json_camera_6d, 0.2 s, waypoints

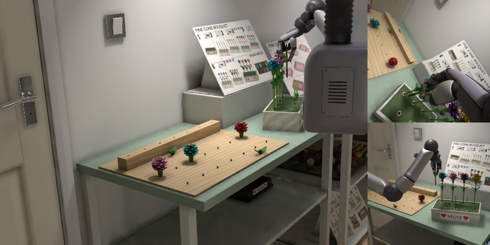R 383 -238 1761, 5 96 27, -92 -6 38, 6, tips 12 30 105, 21 48 106, 5 49 105, -8 35 50. Base. Camera 1311, -5 -96 -27
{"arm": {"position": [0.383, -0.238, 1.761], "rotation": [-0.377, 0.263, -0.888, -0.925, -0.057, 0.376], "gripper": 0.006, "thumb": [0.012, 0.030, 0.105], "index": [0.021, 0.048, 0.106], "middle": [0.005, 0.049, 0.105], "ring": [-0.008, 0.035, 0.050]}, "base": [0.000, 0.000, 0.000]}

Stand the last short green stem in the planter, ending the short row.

{"arm": {"position": [0.425, -0.207, 1.802], "rotation": [-0.362, 0.271, -0.892, -0.930, -0.050, 0.363], "gripper": 0.000, "thumb": [0.013, 0.036, 0.103], "index": [0.019, 0.043, 0.104], "middle": [0.005, 0.046, 0.104], "ring": [-0.008, 0.035, 0.050]}, "base": [0.000, 0.000, 0.000]}
